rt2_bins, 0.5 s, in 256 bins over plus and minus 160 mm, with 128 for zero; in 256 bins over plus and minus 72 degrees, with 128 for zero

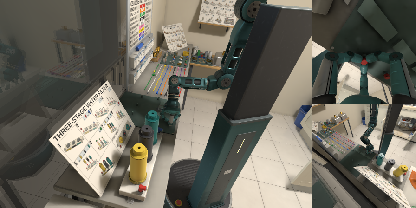R 103 276 7, 0 0 -100, 95 -32 0, 11, tips 0 -13 135, 12 7 135, -12 7 135. Base. Camera -634 664 697, 77 -30 -56, -31 -95 9

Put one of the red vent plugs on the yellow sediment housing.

0 128 128 139 128 128 128 255 128 128 128 129 128 129 127 128 129 128 128 128
